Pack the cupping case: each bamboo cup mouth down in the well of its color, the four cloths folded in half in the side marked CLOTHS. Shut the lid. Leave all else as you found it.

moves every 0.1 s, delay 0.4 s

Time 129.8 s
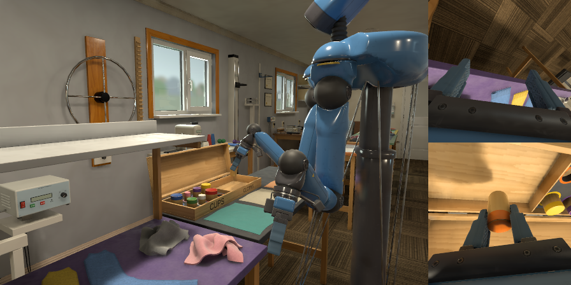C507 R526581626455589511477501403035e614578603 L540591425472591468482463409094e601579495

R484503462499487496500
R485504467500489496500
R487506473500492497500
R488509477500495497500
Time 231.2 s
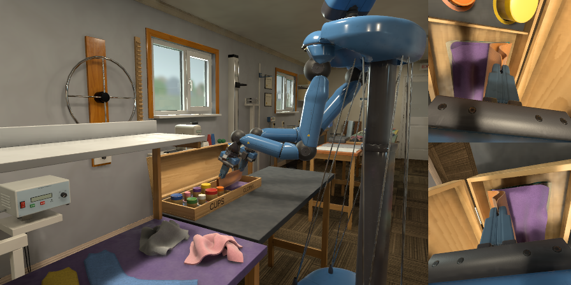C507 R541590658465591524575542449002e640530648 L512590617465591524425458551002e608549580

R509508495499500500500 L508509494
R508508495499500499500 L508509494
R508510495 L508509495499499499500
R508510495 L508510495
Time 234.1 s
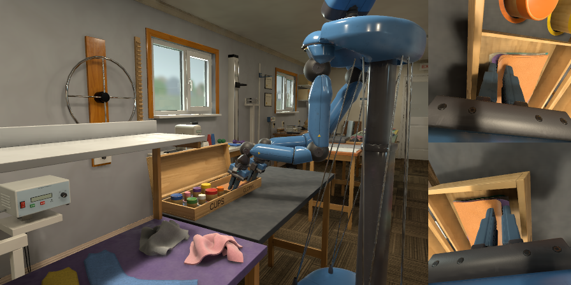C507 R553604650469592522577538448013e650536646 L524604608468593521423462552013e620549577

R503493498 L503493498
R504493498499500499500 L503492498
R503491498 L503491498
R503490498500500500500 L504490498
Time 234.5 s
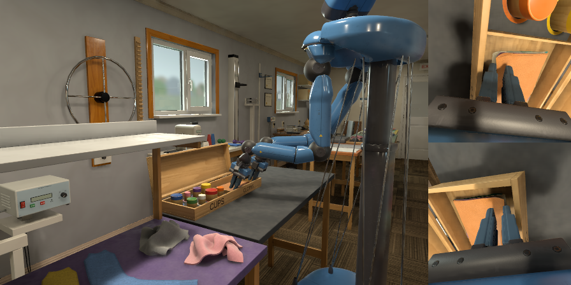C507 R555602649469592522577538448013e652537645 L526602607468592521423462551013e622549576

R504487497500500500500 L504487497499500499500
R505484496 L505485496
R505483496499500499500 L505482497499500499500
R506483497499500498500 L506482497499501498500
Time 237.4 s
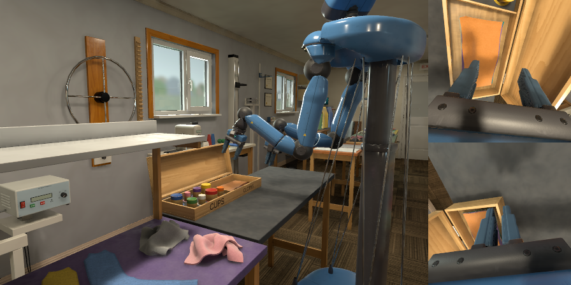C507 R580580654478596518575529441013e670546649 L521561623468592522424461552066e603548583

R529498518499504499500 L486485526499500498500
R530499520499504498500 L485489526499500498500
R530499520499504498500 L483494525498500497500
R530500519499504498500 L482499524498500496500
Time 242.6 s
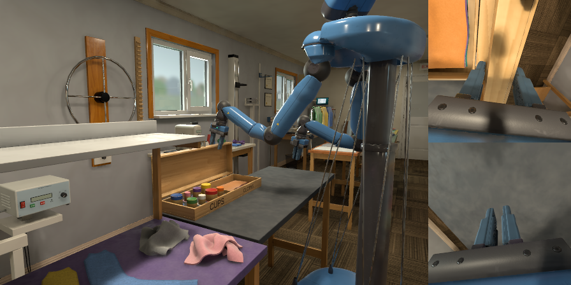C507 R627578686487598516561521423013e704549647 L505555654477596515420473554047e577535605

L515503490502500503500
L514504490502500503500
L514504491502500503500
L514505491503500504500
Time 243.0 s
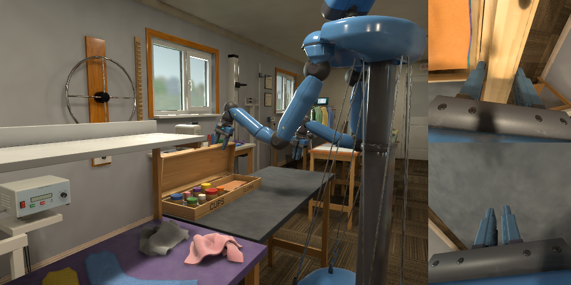C507 R627578686487598516561521423013e704549647 L510555650472594519422466553047e582539601

L514505491503500504500
L513505491503500504500
L513506491503500504500
L513506491502500504500
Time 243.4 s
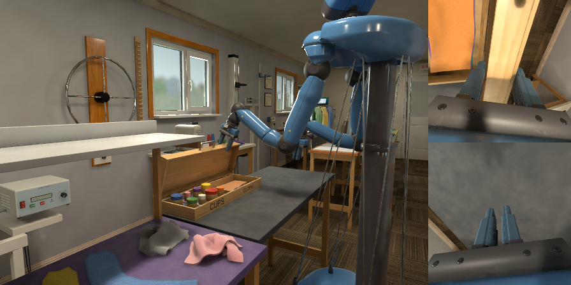C507 R627578686487598516561521423013e704549647 L515556647466591522424459551047e590543596

L512507492502500504500
L511507493503500504500
L510507493502500503500
L509506494502500502500
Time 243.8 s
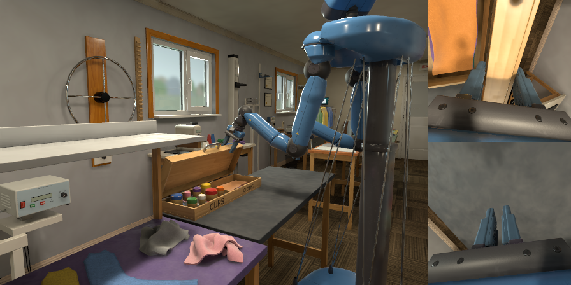C507 R627578686487598516561521423013e704549647 L521557643460587527428451549046e600547589

L507505495501500502500
L505504497
L503503498500500500500
hold
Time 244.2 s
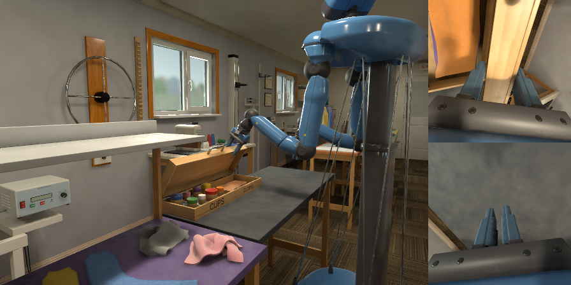C507 R627578686487598516561521423013e704549647 L525560640454583531431445546046e610549582

hold
hold
L501502499500500500506
L502502498
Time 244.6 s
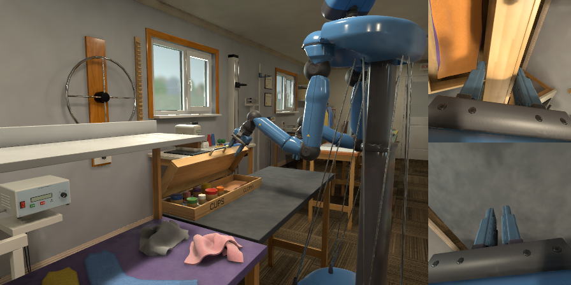C507 R627578686487598517561521423013e704549647 L526561640453582532432443546046e612549581

L504503497501500501500
L505504496501500502500
L506505496502500503500
L507506495502500503500
L509508493502500504500
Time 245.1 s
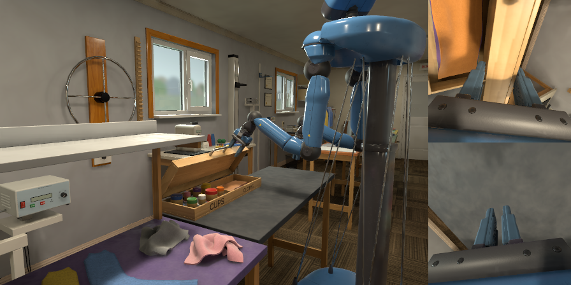C507 R627578686487598516561521423013e704549647 L527561639452582532432442545053e614549579

L510509493503500504500
L510510493503500504500
L509510493503500504500
L509511493503500504500
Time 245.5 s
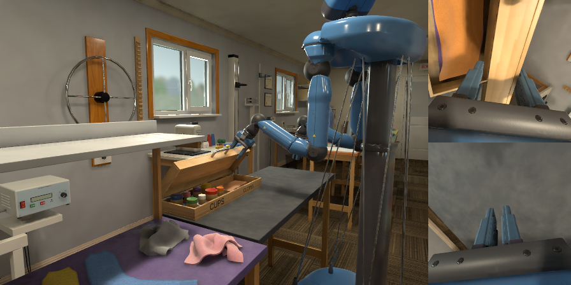C507 R627578686487598516561521423013e704549647 L530564637447578535436437543053e621549575

L509512494502500504500
L509513494502500504500
L508513494502500503500
L507513494502500503500
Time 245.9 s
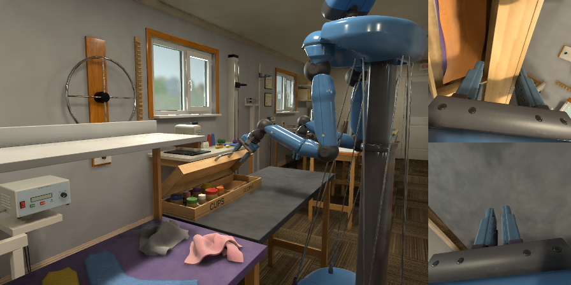C507 R627578686487598516561521423013e704549647 L533567635443572539440431540053e628548570

L507513495502500503500
L507514495502500503500
L506514496502500503500
L506514496502500503500
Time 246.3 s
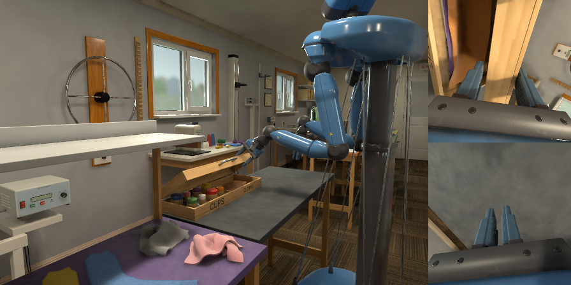C507 R627578686487598517561521423013e704549647 L537572632438567542445425537053e638546563

L506514496501500502500
L505515496501500502500
L504514497502500503500
L504515497502500502500
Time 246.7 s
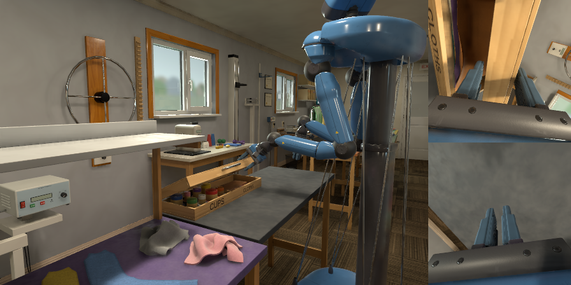C507 R627578686487598517561521423013e704549647 L540577630435562544449421534053e644543559

L503513498501500502500
L502511498501500502500
L502510498
L502509499501500501500
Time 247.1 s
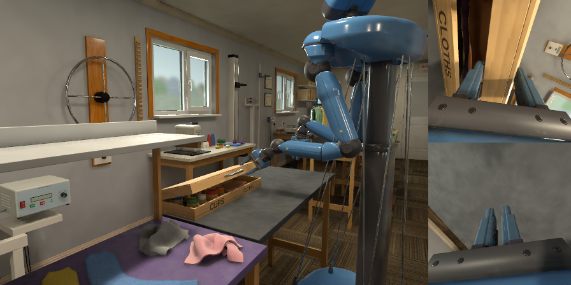C507 R627578686487598517561521423013e704549647 L542584629433558546452419533052e647542556

L502509499501500502500
L501508499
L501507499500500501500
L501505499
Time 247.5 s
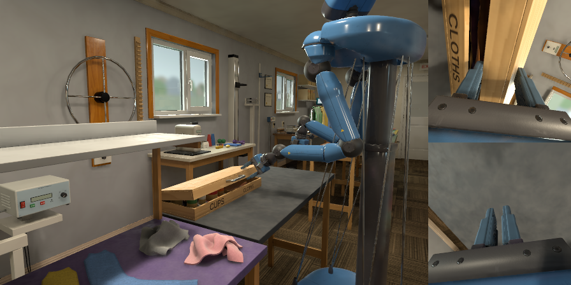C507 R627578686487598517561521423013e704549647 L543588628431556547454417531053e648541556

L501505499500500500500
L502504499
L502503499500500500500
L502503498500500500500
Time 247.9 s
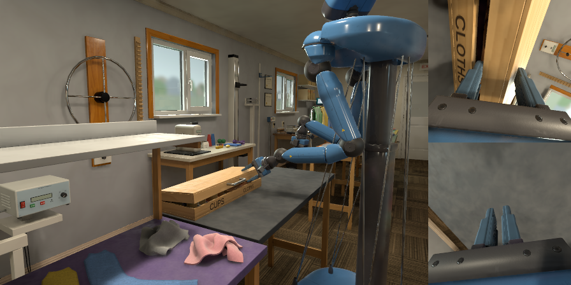C507 R627578686487598517561521423013e704549647 L544590628430553547456415530054e649541555

L503504498
L503505498
L503506498
L504507497
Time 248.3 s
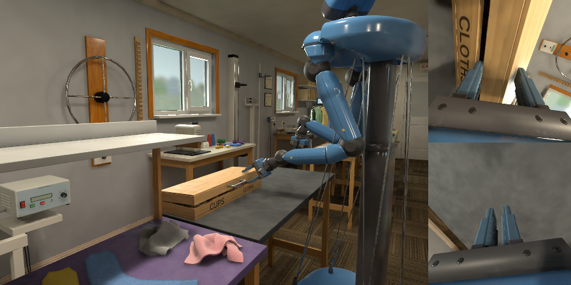C507 R627578686487598517561521423013e704549647 L544592627429552548457415529054e649541555

L505508497499500498497
L505509496498500498490
L506509496498500498490
L506510495
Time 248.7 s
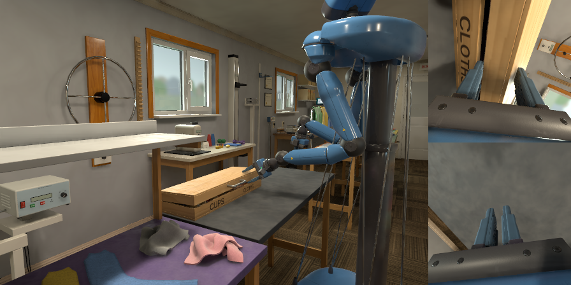C507 R627578686487598517561521423013e704549647 L545592627429551548458414529053e649540555

L506511496
L506512495497500496500
L506513495
L507514495
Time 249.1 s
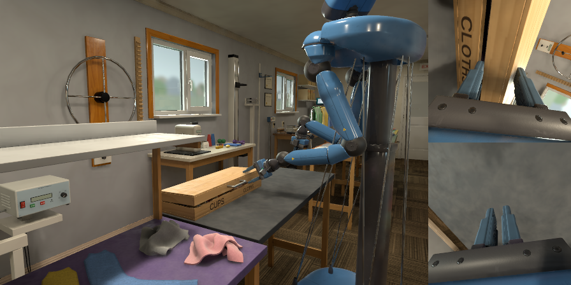C507 R627578686487598516561521423013e704549647 L545592627428549549459413528051e650540554

hold
hold
hold
L506512495
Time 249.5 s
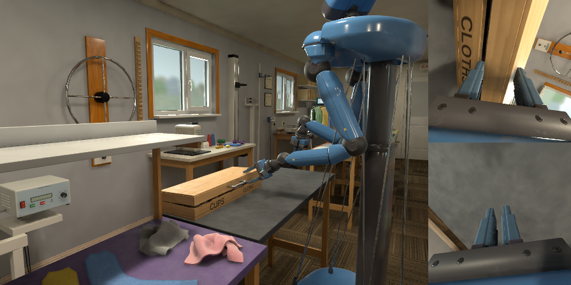C507 R627578686487598516560521423013e704549647 L546592627427547549461412526050e651540554

L506510495
L506508496
L502499498498500497505
L500499499
L500497500
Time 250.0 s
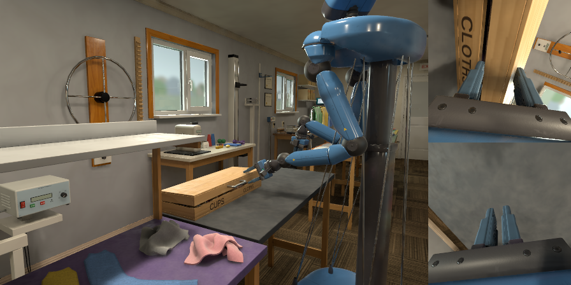C507 R627578686487598516561521423013e704549647 L546592627427548549461412527050e651540554

L500496500
L501496499
L503498498
L503501498
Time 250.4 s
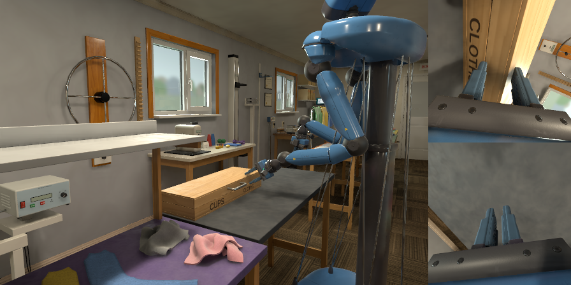C507 R627578686487598517561521423013e704549647 L547593625429552548457415529042e651539553

L503503498
L502504499
L500504500
L499504500
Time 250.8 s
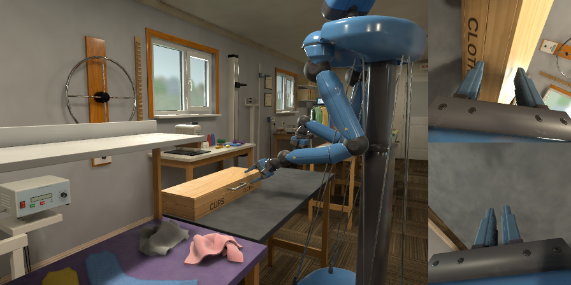C507 R627578686487598517561521423013e704549647 L548592625430553548456415529052e652539553

L500504500
L500505500
L500505500
R500500500 L500506500
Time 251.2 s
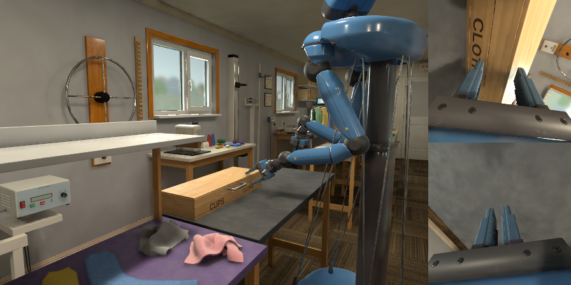C507 R627578686487598517561521423013e704549647 L548593625430553548456415529052e652539553

L500507500
hold
hold
R499500501500500500540 L500505500498500498526
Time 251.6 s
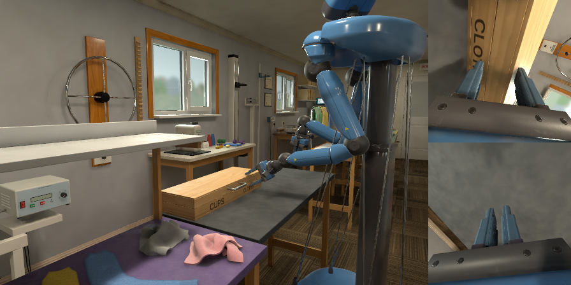C507 R627578686487598517561521423013e704549647 L548594625429552548457414529054e652539553

R499500500500500500540 L500502500498500497500
R499500500500500500540 L500499500
R500500500500500500540 L501496500498500497500
R500500500500500500540 L501492500498500497500
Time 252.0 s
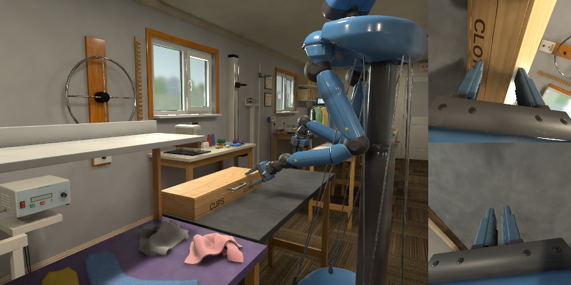C507 R627578686487598517561521423013e704549647 L548594625429551548458414528054e652539553

R500500500500500500534 L501491499498500497500
L502490498497500496500
L502488498496500495500
L503488498495500493500
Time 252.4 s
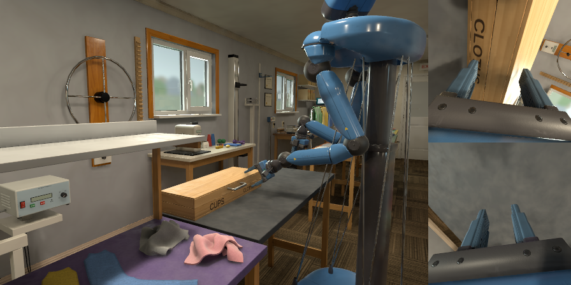C507 R627578686487598517560521423046e704549647 L548593625430554547455416530077e652539553

L505488497494500491500
L507487496493500489500
L507487495493500489500
L507488495493500490500
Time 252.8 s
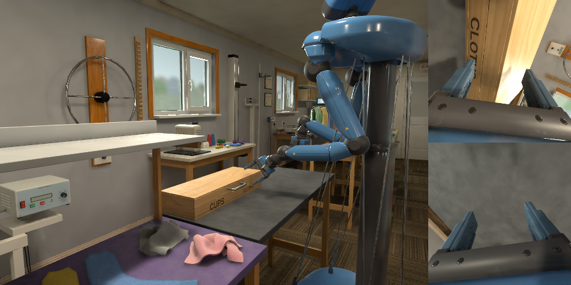C507 R627578686487598517560521423080e704549647 L549589624434560545450420534080e652539553

L508489494493500490500
L510489494493500489500
L510489493493500489500
L511489492492500489500
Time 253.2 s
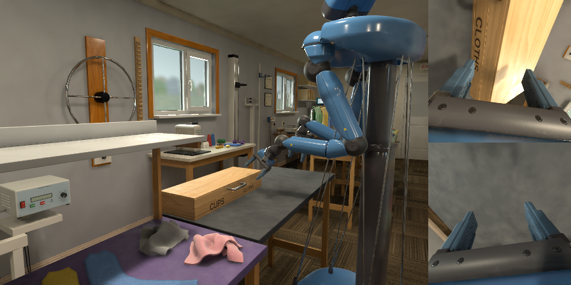C507 R627578686487598517560521423080e704549647 L552583622444573538439432541080e650540554

L512490492492500489500
L512491492493500490500
L512492492493500490500
L511494493494500491500
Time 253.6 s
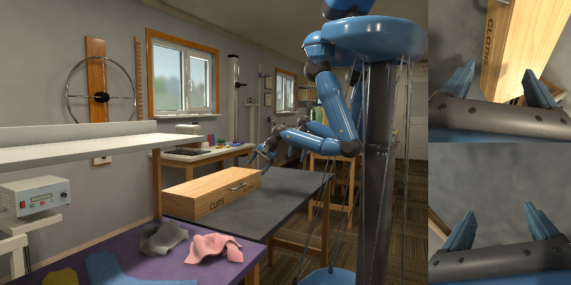C507 R627578686487598517560521423080e704549647 L556579619456585530430447547080e646542557

L509495494495500493500
L506497495497500495500
L504498497498500497500
hold
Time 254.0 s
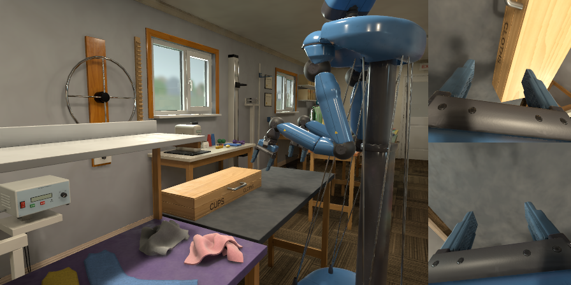C507 R627578686487598517561521423080e704549647 L562574616470593520423464552080e641545560

L501500500
hold
hold
hold
